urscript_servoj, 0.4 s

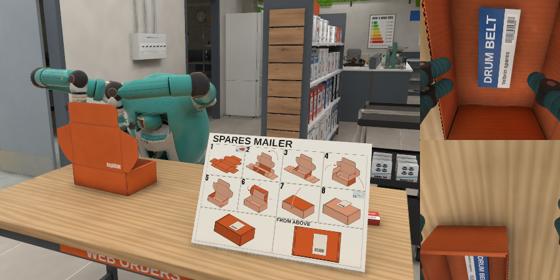R joints 121 78 -75 125 103 -88 -96, 429 -180 144, 9 1 -100, -98 16 -8, 126, tips 0 -75 146, 12 74 147, -12 74 147. L joints 125 49 -84 94 -76 85 62, 512 44 110, 1 -1 -100, 98 -18 1, 75, tips 0 47 145, 12 -46 147, -12 -45 147. Torso joints 379. Base. Camera 1725 821 501, -92 -31 -24, -32 95 -1
servoj([2.1069, 1.3644, -1.3049, 2.1835, 1.7994, -1.5353, -1.6795]) # right
rq_move(0) # right
set_thumb([0.000, -0.075, 0.146]) # right
set_index([0.012, 0.074, 0.147]) # right
set_middle([-0.012, 0.074, 0.147]) # right
servoj([2.1880, 0.8475, -1.4715, 1.6429, -1.3333, 1.4787, 1.0752]) # left
rq_move(104) # left
set_thumb([0.000, 0.047, 0.145]) # left
set_index([0.012, -0.046, 0.147]) # left
set_middle([-0.012, -0.045, 0.147]) # left
set_torso([0.379])
set_base([0.000, 0.000, 0.0000])

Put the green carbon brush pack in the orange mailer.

rq_move(1) # right
servoj([2.1811, 1.0488, -1.4288, 1.8469, -1.3025, 1.5179, 0.9708]) # left
rq_move(102) # left
set_base([0.000, 0.000, 0.0002])
